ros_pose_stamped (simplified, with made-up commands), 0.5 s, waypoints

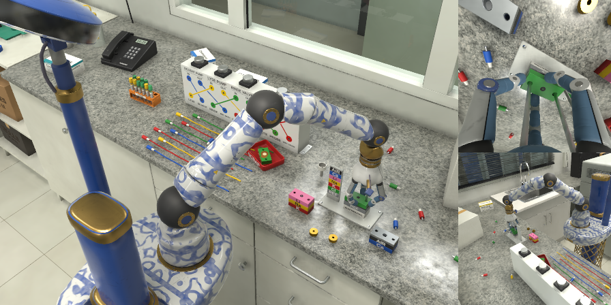R 512 -317 958, 0 0 -100, 4 100 0, 37, tips 0 -25 146, 23 14 146, -24 14 146. Base. Camera -529 -692 2036, 58 50 -64, 62 -78 -5
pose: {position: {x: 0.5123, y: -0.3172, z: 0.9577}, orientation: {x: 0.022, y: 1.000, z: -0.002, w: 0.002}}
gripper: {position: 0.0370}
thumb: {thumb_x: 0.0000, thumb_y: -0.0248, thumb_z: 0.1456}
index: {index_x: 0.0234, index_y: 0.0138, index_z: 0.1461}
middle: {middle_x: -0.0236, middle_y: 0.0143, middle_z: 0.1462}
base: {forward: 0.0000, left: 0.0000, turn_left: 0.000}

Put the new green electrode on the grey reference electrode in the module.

pose: {position: {x: 0.5124, y: -0.3173, z: 0.9652}, orientation: {x: 0.022, y: 1.000, z: -0.002, w: 0.002}}
gripper: {position: 0.0416}
thumb: {thumb_x: 0.0000, thumb_y: -0.0276, thumb_z: 0.1456}
index: {index_x: 0.0249, index_y: 0.0150, index_z: 0.1462}
middle: {middle_x: -0.0249, middle_y: 0.0155, middle_z: 0.1464}
base: {forward: 0.0002, left: 0.0000, turn_left: 0.000}
